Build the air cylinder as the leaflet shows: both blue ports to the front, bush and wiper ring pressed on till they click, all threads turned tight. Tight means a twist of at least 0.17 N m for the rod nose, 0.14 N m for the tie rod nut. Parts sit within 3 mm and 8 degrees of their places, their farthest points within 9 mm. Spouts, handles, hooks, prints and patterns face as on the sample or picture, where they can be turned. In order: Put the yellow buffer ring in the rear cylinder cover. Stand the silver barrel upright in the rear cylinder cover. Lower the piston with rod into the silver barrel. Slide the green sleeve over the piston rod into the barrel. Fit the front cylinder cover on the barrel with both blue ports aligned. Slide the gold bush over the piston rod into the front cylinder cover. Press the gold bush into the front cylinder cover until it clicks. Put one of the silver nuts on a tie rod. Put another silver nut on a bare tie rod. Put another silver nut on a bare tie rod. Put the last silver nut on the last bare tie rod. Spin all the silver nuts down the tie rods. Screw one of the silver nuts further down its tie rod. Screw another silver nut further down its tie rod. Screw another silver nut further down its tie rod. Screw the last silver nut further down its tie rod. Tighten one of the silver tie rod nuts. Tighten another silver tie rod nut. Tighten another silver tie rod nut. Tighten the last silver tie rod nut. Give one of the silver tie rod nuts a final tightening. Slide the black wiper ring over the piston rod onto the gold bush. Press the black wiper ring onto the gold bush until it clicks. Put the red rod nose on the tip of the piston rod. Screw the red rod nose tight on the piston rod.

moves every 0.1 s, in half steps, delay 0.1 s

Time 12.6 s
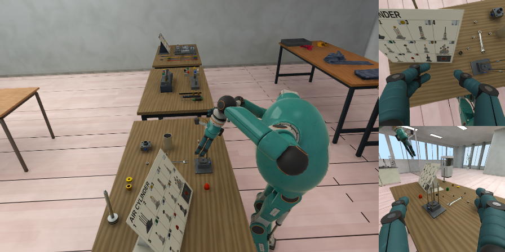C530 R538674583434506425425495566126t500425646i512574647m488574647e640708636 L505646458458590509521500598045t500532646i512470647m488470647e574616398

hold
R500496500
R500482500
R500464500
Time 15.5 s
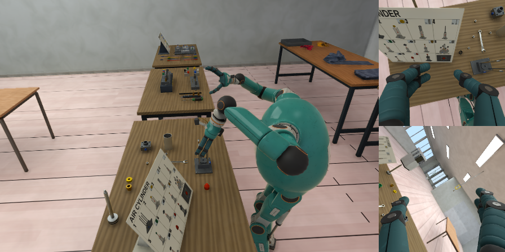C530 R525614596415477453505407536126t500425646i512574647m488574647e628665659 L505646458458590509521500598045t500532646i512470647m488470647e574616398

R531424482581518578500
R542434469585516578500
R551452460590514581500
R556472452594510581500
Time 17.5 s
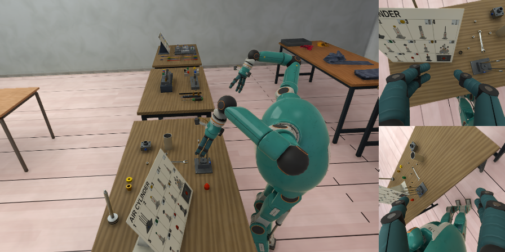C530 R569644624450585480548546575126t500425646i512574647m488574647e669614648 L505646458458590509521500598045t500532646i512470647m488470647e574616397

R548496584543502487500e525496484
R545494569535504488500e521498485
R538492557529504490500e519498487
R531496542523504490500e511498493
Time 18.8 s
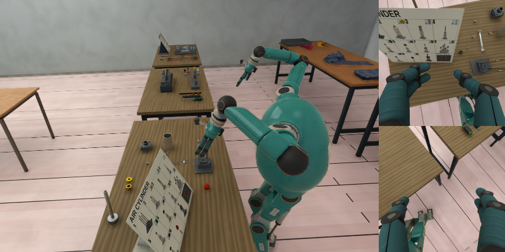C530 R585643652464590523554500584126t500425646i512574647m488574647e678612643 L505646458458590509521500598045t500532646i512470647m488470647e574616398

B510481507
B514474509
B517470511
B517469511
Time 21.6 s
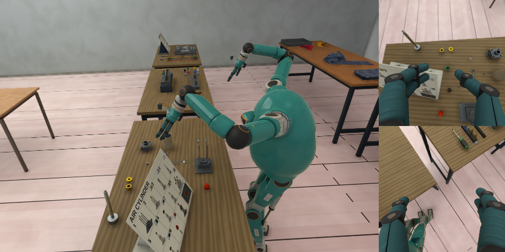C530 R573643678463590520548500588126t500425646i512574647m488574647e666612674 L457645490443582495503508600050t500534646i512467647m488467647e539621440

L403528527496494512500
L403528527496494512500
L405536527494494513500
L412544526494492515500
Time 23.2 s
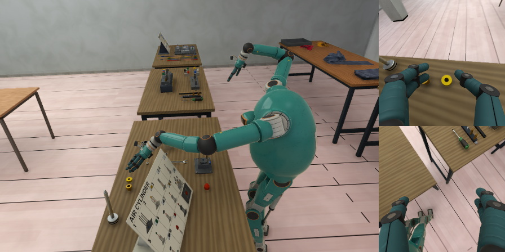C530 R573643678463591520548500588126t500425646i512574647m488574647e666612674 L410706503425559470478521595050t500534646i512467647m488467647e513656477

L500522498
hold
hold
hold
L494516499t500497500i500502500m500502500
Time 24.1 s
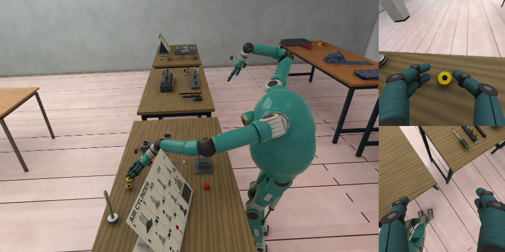C530 R573643678463591520548500588126t500425646i512574647m488574647e666612674 L407718502424557468476522595042t500529645i512471646m488471646e513663483

L496530499
L500516500i500499500m500499500
hold
hold
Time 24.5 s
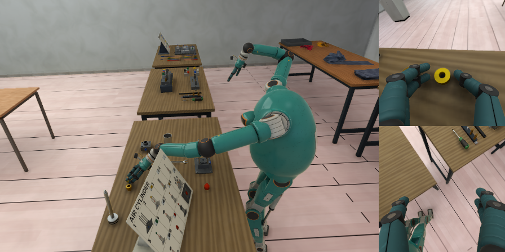C530 R573643678463590520548500588126t500425646i512574647m488574647e666612674 L406724501424557468476522595046t500532645i512469647m488469647e514667488

hold
L498502500
L496504497
L498504500
hold
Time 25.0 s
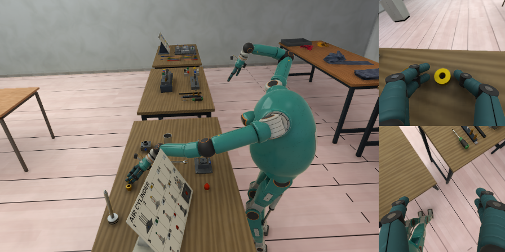C530 R573643678463590520548500588126t500425646i512574647m488574647e666612674 L406724501424557468476521595046t500532645i512469647m488469647e514667488

L500504500
hold
Li500490500m500510500
Lt500489500m500515500
Lt500485500
hold
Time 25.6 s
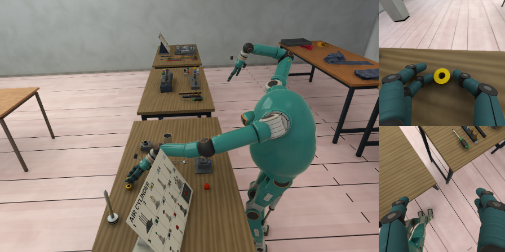C530 R573643678463591520548500588126t500425646i512574647m488574647e666612674 L406725501424557468476521595040t500527645i512461647m488478647e514667489

Lm500507499
Lm500513497
Lm500518495
Lm500518495
hold
Lt500493498
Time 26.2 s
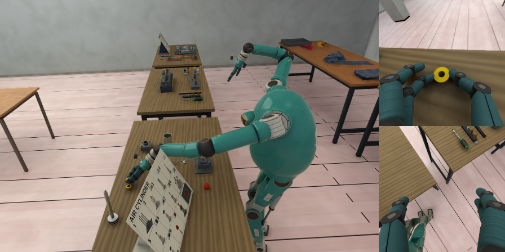C530 R573643678463590520548500588126t500425646i512574647m488574647e666612674 L406725501424557468476522595036t500523647i512459646m488480648e514668489

Lm500515495
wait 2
L500480502500504500500
L502458502500508498500
L510448501500510500500
L524456501500512500500
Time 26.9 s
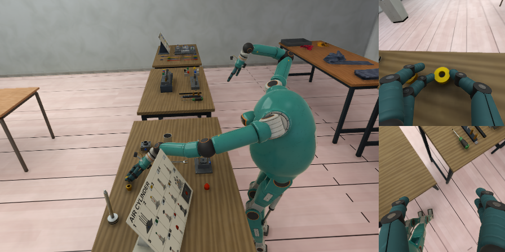C530 R573643678463591520548500588126t500425646i512574647m488574647e666612674 L406720501424557470479522595036t500523647i512459646m488480648e513665485

L548458505502516500500
L572456508502524500500
L584460508500538500500e540448390
L588462506500552498500
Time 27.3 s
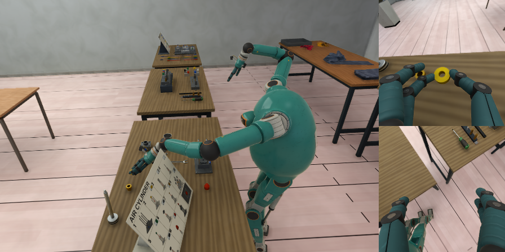C530 R573643678463591520548500588126t500425646i512574647m488574647e666612674 L416710503420557481492521597036t500523647i512459646m488480648e517657467

L594462507500554498500
L600462510500550498500
L601460512500548498500
L599460514500544498500
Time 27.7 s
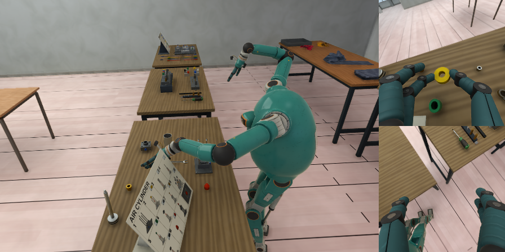C530 R573643678463591520548500588126t500425646i512574647m488574647e666612674 L437701506419557511528522594036t500523647i512459646m488480648e529645445

L599460514502542500500
L599462512502544500500
L599462512500544498500
L597460512500542498500
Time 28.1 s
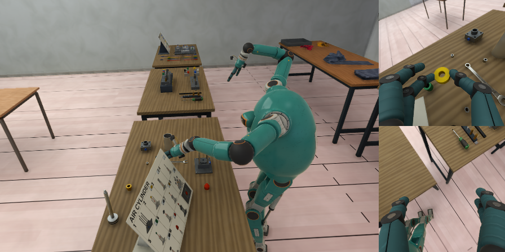C530 R573643678463591520548500588126t500425646i512574647m488574647e666612674 L461692509428557540559521578036t500523647i512459646m488480648e548630431

L585464512500538500500
L573472510500534498500
L563476509500532498500
L552480507500528500500
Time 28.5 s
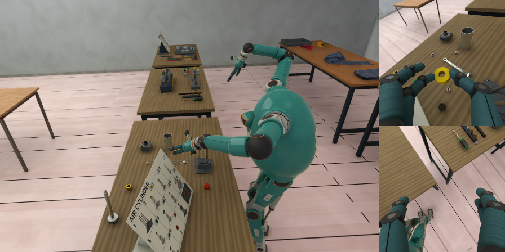C530 R573643678463591520548500588126t500425646i512574647m488574647e666612674 L478685512440557555576521561036t500523647i512459646m488480648e558623427

L541484508500524500500
L535486507500522500500
L535486507500522500500
L537486507500522500500e521504491
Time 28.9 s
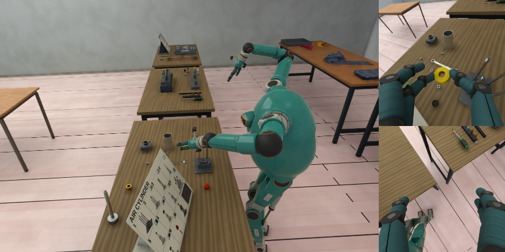C530 R573643678463591520548500588126t500425646i512574647m488574647e666612674 L488681513451557565586521546036t500523647i512459646m488480648e565620426

L539484509500530498500e518514488
L543482512500540498500
L546480515502542500500
L559478524502532500500
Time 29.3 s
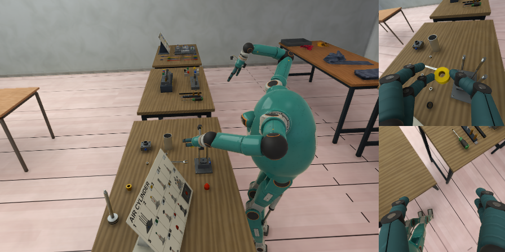C530 R573643678463591520548500588126t500425646i512574647m488574647e666612674 L497677515467557575594521526036t500523647i512459646m488480648e568622424

L570476536500522500500
L555484542500518500500
L529496540500516500500
L509500525500510500500
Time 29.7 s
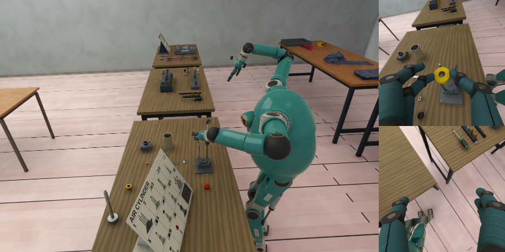C530 R573643678463590520548500588126t500425646i512574647m488574647e666612674 L511673524482557580598521506036t500523647i512459646m488480648e568621424

hold
L500500500
hold
L500504502
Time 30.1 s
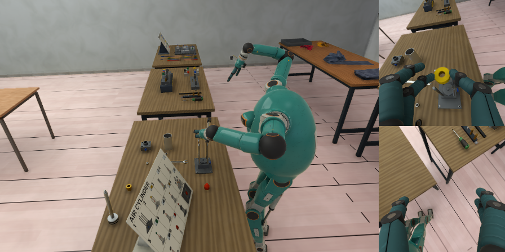C530 R573643678463591520548500588126t500425646i512574647m488574647e666612674 L511673526485557581598521504036t500523647i512459646m488480648e567621424

L497520506497500504500
L495544509495500505500
L497572508497500504500
L499588504
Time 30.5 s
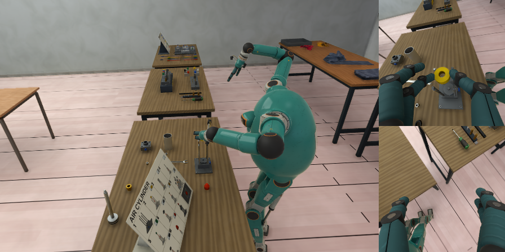C530 R573643678463591520548500588126t500425646i512574647m488574647e666612674 L510678527483558580597523503036t500523647i512459646m488480648e564621425

L500564500
L500530498
L502514500
L502512500
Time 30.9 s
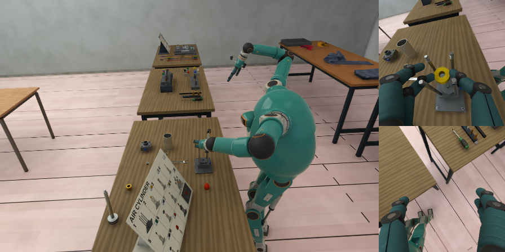C530 R573643678463591520548500588126t500425646i512574647m488574647e666612674 L510691527483558580597524503037t500523647i512459646m488480648e558623427

L500512500
L500514500e494506501
L500512500
Re498502500 L500512498e501518494
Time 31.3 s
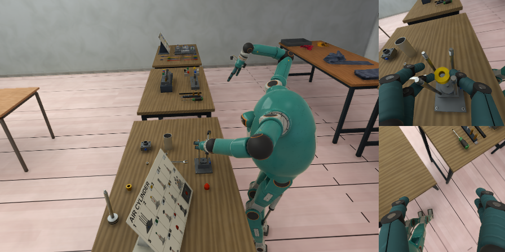C530 R573643678463591520548500588126t500425646i512574647m488574647e666612674 L510695528483559579597523503037t500523647i512459646m488480648e557625428

Re500500500 L500508500e503518492
Re499500504 L502512500502500500500e501520494
L500512500e501522494
L500512498
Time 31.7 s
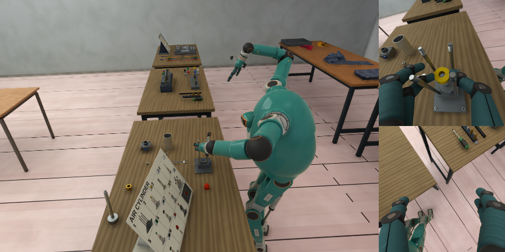C530 R573643678463591520548500588126t500425646i512574647m488574647e666612674 L510697528483559579597524503037t500523647i512459646m488480648e556626427

L502518498
L500514500
L500512500
L502518500
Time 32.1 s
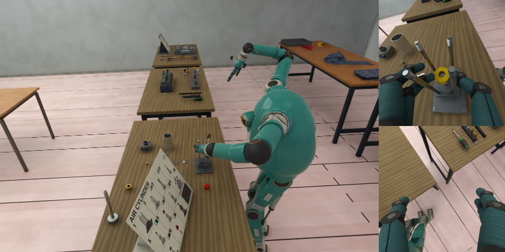C530 R573643678463591520548500588126t500425646i512574647m488574647e666612674 L510700528483558580597524503037t500523647i512459646m488480648e556629427

L502528500
L500530500
L500516500
hold
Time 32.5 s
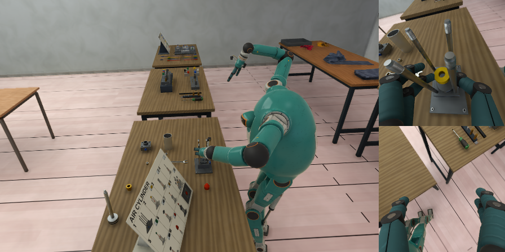C530 R573643678463591520548500588126t500425646i512574647m488574647e666612674 L510705528483558579597524503037t500523647i512459646m488480648e554633427

hold
L500512498500498498500e501516494
L501524496499498494500e499526496
L501526494e498526498
